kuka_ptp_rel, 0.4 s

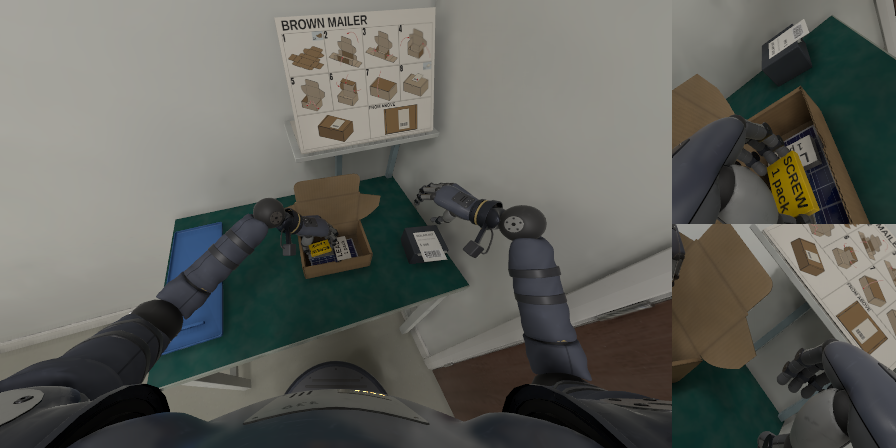R joints 6 30 6 114 61 -60 -38, 544 -256 996, 46 16 -87, 63 63 45, 50, tips 15 14 125, 21 79 126, 4 79 125, -12 80 122, -28 82 109. L joints 30 25 -41 97 57 -69 -29, 499 49 873, 1 -3 -100, -36 93 -3, 60, tips 15 -9 124, 21 -83 125, 4 -84 125, -13 -78 122, -27 -80 109. Torso joints 764. Base. Head 0 52. Camera 126 0 1468, 62 0 -79, 0 -100 0

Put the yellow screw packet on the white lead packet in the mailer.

R: GRIP(49.9)
L: PTP_REL {A1 5.67, A2 -8.90, A3 -4.37, A4 -10.03, A5 0.24, A6 0.15, A7 -5.20}
L: GRIP(45.1)
